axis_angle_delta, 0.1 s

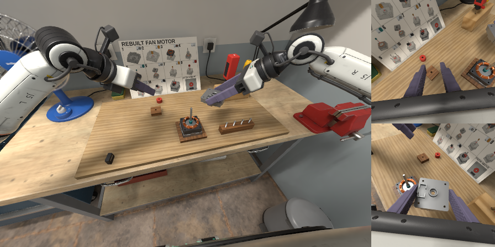R 543 -170 1060, 42 58 -70, 81 -59 0, 82. L 592 87 1071, 59 -39 -71, -55 -84 0, 38. Base. Camera 150 -10 1327, 69 -9 -72, -12 -99 0

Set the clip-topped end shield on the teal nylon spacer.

right position: -1.0 2.3 0.9; rotation: 0.00 0.00 1.00 9.5; gripper: 7.2
left position: 0.0 0.0 0.0
